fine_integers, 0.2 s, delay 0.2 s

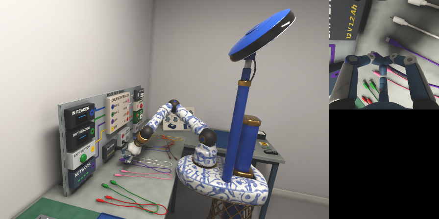R 556 111 60, 53 -3 -85, -85 5 -53, 2, tips 0 -11 131, 5 1 134, -11 4 133. Base. Camera 137 1055 663, 19 -95 -24, -97 -22 8
55620,11051,5971,-18556,19688,-5610,243,0,-1061,13062,548,50,13360,-1090,378,13253,0,0,0

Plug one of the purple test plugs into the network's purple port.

55205,18060,10918,-17111,19981,-6517,0,0,-47,12365,-1460,-840,11566,717,-434,11760,2,-2,1
